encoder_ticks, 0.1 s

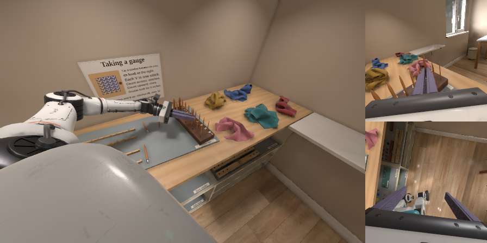R joints 6 114 34 134 -50 91 -109, 275 -280 331, 15 3 -99, -29 -95 -8, 128. L joints 42 76 -69 77 1 52 -116, 536 357 134, 59 -78 -21, -80 -60 -2, 5. Torso joints 388. Base. Head 42 41. Camera 132 57 545, 56 51 -66, 67 -74 0
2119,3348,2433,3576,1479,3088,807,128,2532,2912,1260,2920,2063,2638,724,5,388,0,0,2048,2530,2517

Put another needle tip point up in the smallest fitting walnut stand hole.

2119,3346,2432,3578,1478,3088,807,128,2503,2888,1269,2898,2104,2641,690,0,388,0,0,2048,2529,2517
